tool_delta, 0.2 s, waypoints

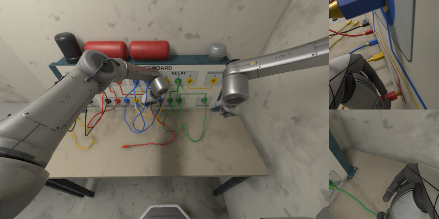R 252 460 423, -36 83 43, 92 39 1, 10, tips 17 32 122, 18 69 124, 7 47 80, -11 43 71. L -94 606 614, 17 93 33, 98 -19 3, 1, tips 18 -38 123, 19 -61 124, 7 -49 68, -11 -47 60. Base. Head -1 47. Camera 702, 0 73 68, 100 0 0

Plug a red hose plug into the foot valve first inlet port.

R500500500500500500499t500500500i500500500m500500500r500500500 L502500500500504500499t505468483i507528479m500500500r500500501 B500500500
